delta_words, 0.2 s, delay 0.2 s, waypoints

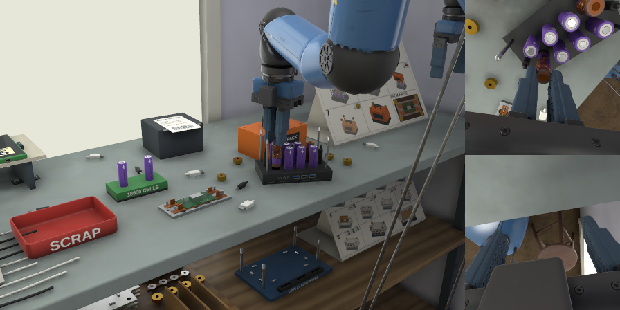R 541 228 1189, 0 100 0, 80 0 60, 94. L 90 321 941, -1 100 1, 80 1 -60, 17. Base. Camera 417, 0 36 93, 100 0 0

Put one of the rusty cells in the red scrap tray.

R right 0 L right 1 up 49 cw 1 close 5 B500500500
